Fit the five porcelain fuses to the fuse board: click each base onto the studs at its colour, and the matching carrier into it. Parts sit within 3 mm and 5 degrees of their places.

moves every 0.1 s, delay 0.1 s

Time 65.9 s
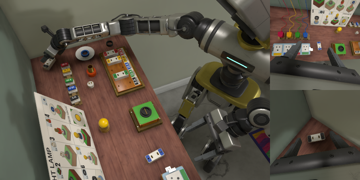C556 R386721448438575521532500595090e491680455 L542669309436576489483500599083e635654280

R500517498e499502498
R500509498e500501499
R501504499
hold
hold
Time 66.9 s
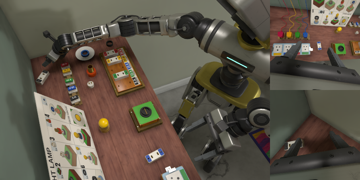C556 R386727447437575520531500595090e490680454 L542669309436576489483500599083e635654280

R514494492501494501500e509489524
R520493489501491502500e512480532
R522493486500489502500e512480530
R523493484500489501500e515492524
R522493484500490501500e519507519
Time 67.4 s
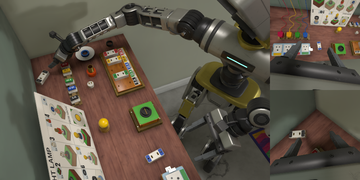C556 R396724441433573511517500599090e495673466 L542669309436576489483500599083e635654280

R524492485500489502500e521513517
R530489482500486503500
R536487478500483503500
R539486476500482504500
R539485476500482504500
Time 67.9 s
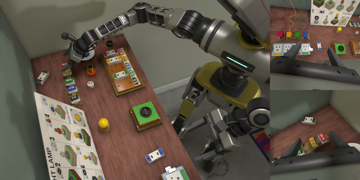C556 R412718431429570493490500600090e508679477 L542669309436576489483500599083e635654280

R540485476499482504500
R540486474499482503500
R540487474499481503500e524501512
R540487474498481503500e525507509
R541486474497481503500e526512505
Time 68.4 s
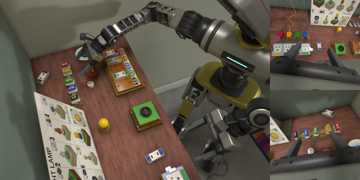C556 R434710418431564468457499590090e523684484 L542669309436576489483500599083e635654280

R541486474498482503500e524515500
R541486474498482502500e521512500
R540486475497482502500e518508501
R536488478497484502500e516511498
R529490482498487502500e512510497
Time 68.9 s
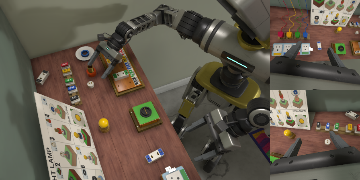C556 R457702405442559444430500572090e535690486 L542669309436576489483500599083e635654280

R520493488499491501500e507504499
R512497493499494500500
R505499497
hold
hold
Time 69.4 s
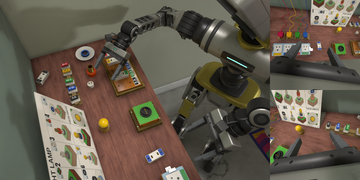C556 R465700401449557436422500562090e539692485 L542669309436576489483500599083e635654280

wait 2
R500499497499499500500
R501497494498497501500
R503495490497495501500
R504493486496493501500
R504491482495491501500
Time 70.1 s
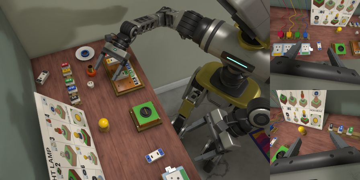C556 R466698397452555431419501558090e538693485 L542669309436576489483500599083e635654280

R505488479494490502500e488496499
R507484477492489503500e488495500
R508481475491488503500e487496499
R508478474490488503500e485497497
R508474474488487504500e484496497
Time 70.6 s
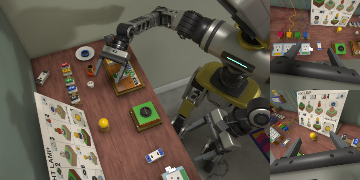C556 R469690385465542416408504540090e532691484 L542669309436576489483500599083e635654280

R509471474486487504500e483495496
R508468475486488504500e482494496
R506464477485490504500e480493495
R503462479484491504500e480492495
R501461481483493504500e480491494
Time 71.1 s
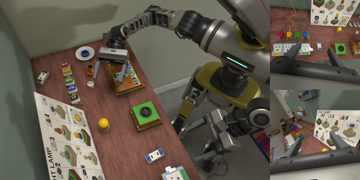C556 R473673372483516403402505518090e522688482 L542669309436576489483500599083e635654280

R497460483483495503500e480489494
R493460486484497502500e479488493
R489461488485500501500e480487493
R484462489486503501500e480485493
R480465490488505500500e480483492
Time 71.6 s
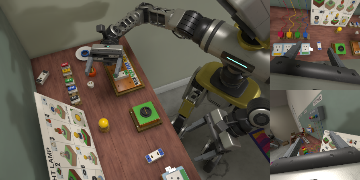C556 R470651363488486402401505511090e511681478 L542669309436576489483500599083e635654280

R476469492490507498500e481483491
R472474493492509497500e482482491
R469479493495510497500e483480491
R468484494498512496500
R468489495501513495500
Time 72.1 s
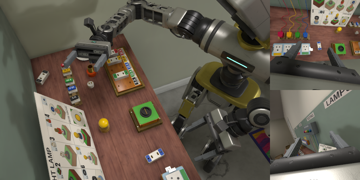C556 R455637359473474407404511525090e500671473 L542669309436576489483500599083e635654280

R468494495504513494500e487476492
R468499495507512494500e488477491
R469504496510512493500e490476492
R474507498511511493500e492476493
R478509499513510493500e493476493
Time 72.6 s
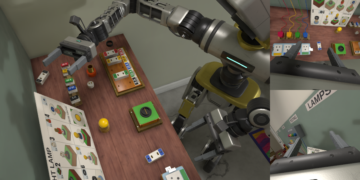C556 R438635356450488414414517548090e494658469 L542669309436576489483500599083e635654280

R481511500514509493500e494477493
R486513501515507493500e497478493
R490514503515505493500
R493512504515504494500
R496512504515502493500
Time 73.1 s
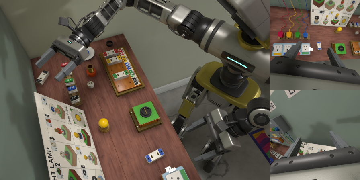C556 R430642357439518423423511563090e491646465 L542669309436576489483500599083e635654280

R499511504514501493500
R501510505513500494500
R503508505512500494500
R504507505511499495500e502483496
R506506504509498495500e502485496
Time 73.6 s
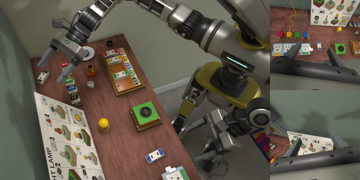C556 R430647359442543431425504566090e491637462 L542669309436576489483500599083e635654280

R506504504508498496500e502488497
R505503504507498496500e502490498
R505503503505498497500e502491498
R504502502504499498500e502493499
R503501501503499498500
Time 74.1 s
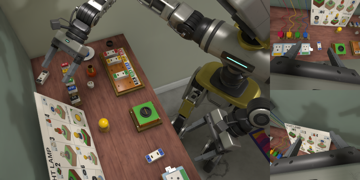C556 R433649361448556436422500563090e493630461 L542669309436576489483500599083e635654280

hold
hold
hold
R500500500e497508500
Re494516500
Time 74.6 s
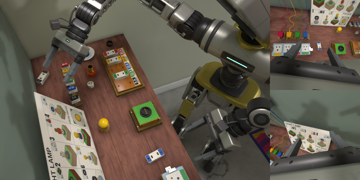C556 R433649361449557436422500562090e493629461 L542669309436576489483500599083e635654280

Re494517499
Re495515499
Re496513499
Re496511498
Re497511499
